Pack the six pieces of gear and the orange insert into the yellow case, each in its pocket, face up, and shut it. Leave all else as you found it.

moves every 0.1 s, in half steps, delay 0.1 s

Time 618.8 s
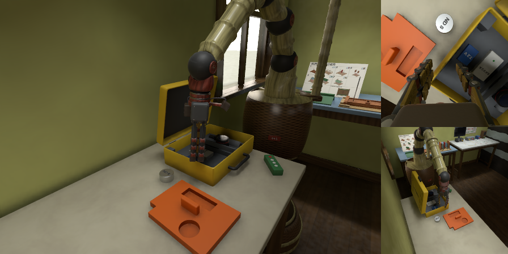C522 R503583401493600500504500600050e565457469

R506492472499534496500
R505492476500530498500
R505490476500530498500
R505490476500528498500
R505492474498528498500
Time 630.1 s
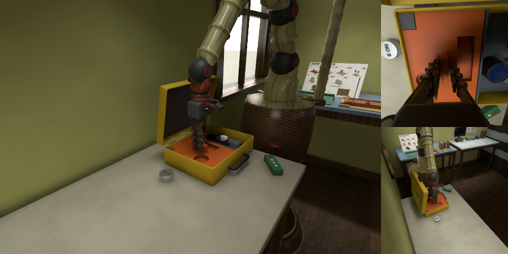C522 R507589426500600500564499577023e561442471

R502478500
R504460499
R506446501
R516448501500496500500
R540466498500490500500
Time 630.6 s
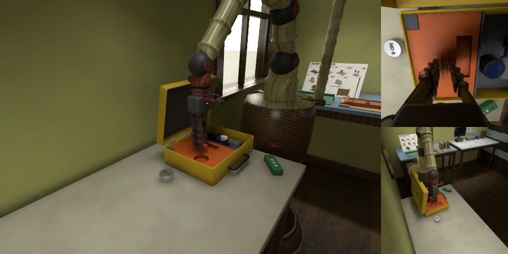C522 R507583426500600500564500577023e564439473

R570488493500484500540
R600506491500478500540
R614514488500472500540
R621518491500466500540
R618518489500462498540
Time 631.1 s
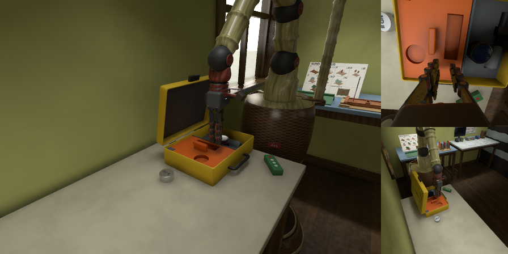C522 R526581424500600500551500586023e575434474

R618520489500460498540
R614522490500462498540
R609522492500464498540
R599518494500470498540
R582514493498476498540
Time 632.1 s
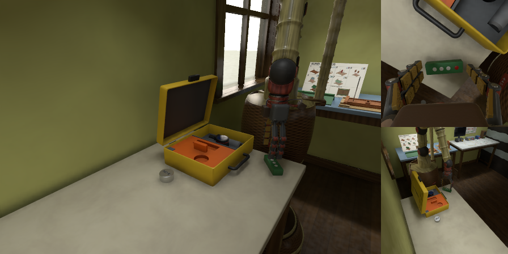C522 R573591419499600500503500600103e595432469

R510516500500498498500
hold
hold
hold
hold
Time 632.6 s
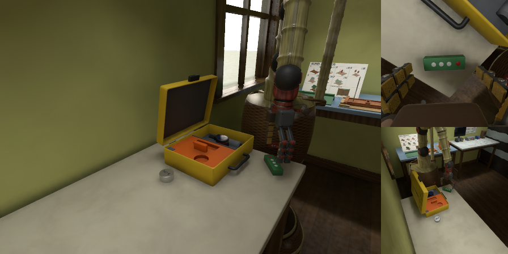C522 R577595419499600501501499600132e595434466

hold
hold
R496498503
hold
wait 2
R500512502
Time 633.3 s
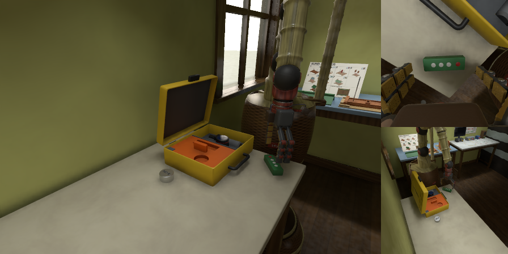C522 R576595419500600500501500600132e595434466

R500526502
R500538502
R498538502498500498488
R499532504
R498520502
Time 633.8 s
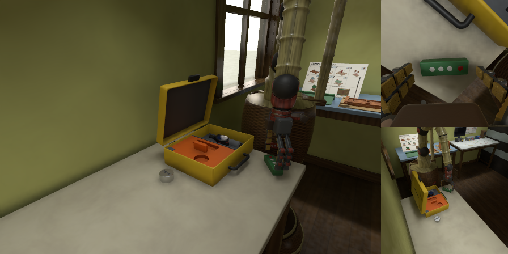C522 R576603419500600500501500600132e593439461

R500510502
hold
hold
R498496502500500500480
R498496502
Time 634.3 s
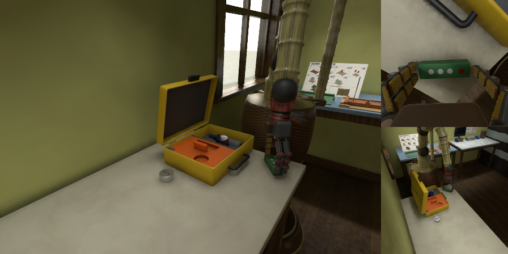C522 R576606419500600500501500600119e592441459

hold
hold
hold
hold
hold
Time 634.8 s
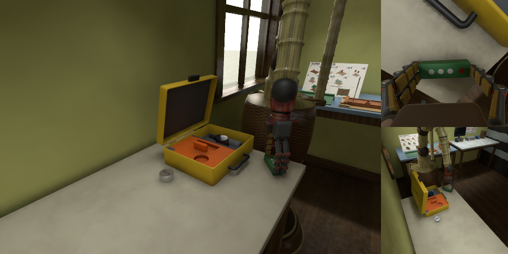C522 R576606419500600500501500600109e592441459

hold
R498482502500498500500
R494464501500496500500
R480438502500490500500
R465424507500482500500
R447416509500472500500
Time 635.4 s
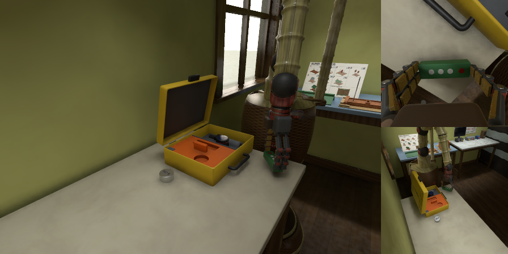C522 R575600419500600500497500600109e593437463

R431420512500464500500
R414438518502458500500
R403460526502456502500
R396482532502454502500
R395492536500454502500
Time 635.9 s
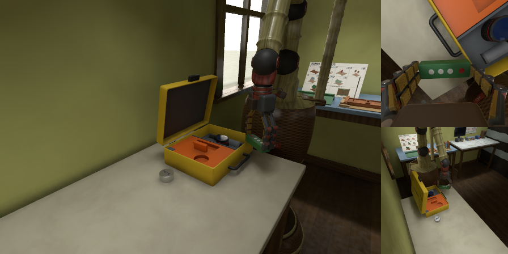C522 R557583423501600500466501594109e589429475

R395500536500454502500
R395502536500456502500
R399502535500460502500
R403500535501466504500
R421502531501474504500
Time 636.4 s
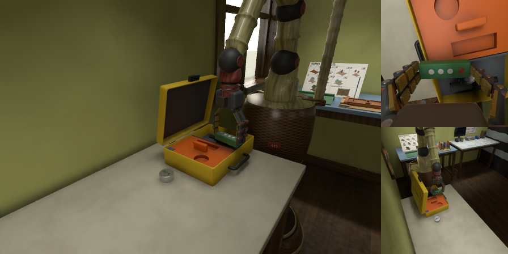C522 R531583431502600500433501574109e577432477

R439502523500482502500
R453506518500490502500
R461508516
R472516512500498502500
R483518508
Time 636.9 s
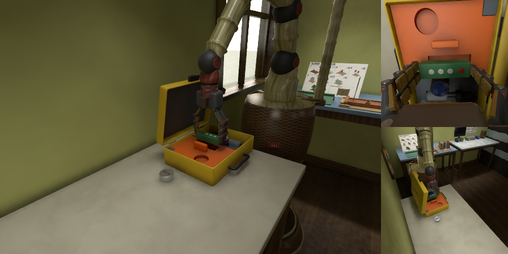C522 R515584437501600500423501564109e568435478

R495514505
hold
hold
hold
hold
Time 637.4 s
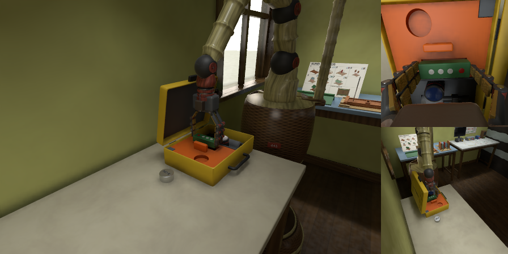C522 R513588438500600500423500563109e566437478

hold
hold
R504496499
hold
hold
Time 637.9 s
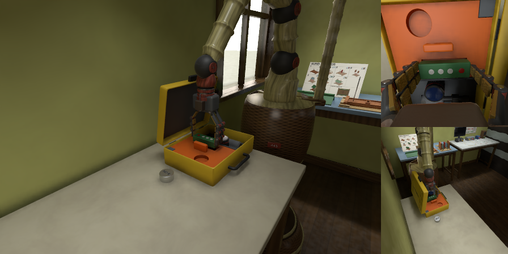C522 R513588438500600500423500563109e566437478

hold
R502498502
R503500504
R503504504
R503506504
R502508502
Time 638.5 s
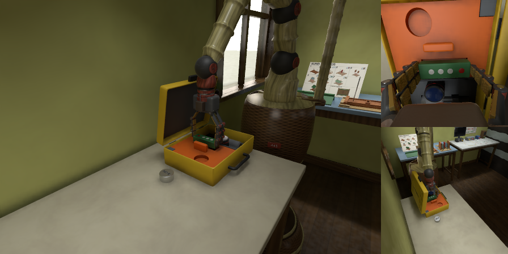C522 R513589438500600500423500563109e565438477

R502508502
R504508501
R504508501
R504508501
R502508502
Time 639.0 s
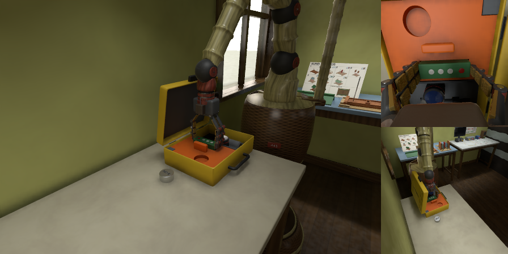C522 R513591438500600500423500563109e564439476

R502506502
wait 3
R502496502500500500510
R502496502500500500509
hold
hold
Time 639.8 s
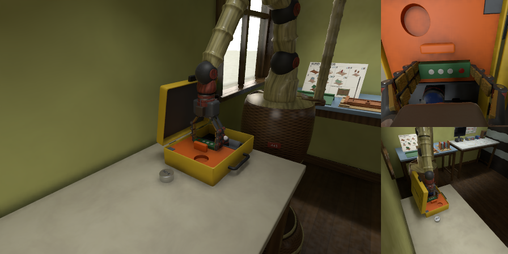C522 R513593438500600500423500563109e563440476

hold
hold
hold
hold
R502490502
R502474502
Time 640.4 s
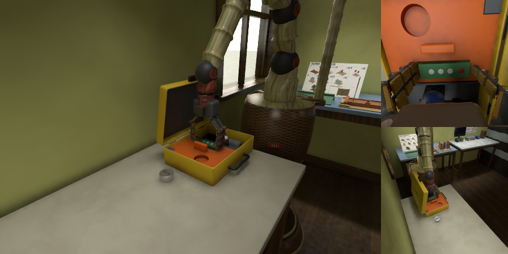C522 R513593438500600500423500563118e563440476

R500464492
R499466476
R490476453
R473482430502500498500
R455486420504500497460
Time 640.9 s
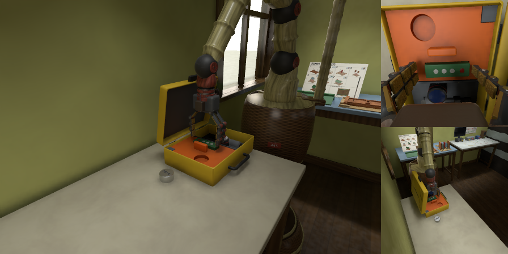C522 R512587433500600500423500563118e565438475

R437486423504500497460
R430484427504500497460
R428486429504500497500
R435492434
R440498447502500500460
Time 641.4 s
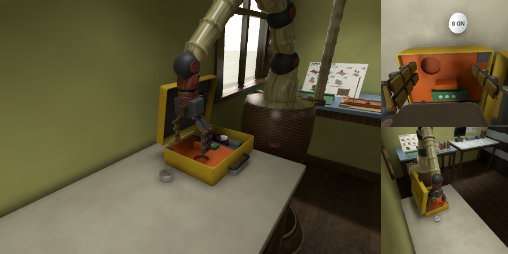C522 R496584414504600504423500563117e556448464

R445502462500500500463
R446504477500500500500
R450512484
R449516488
R460524492
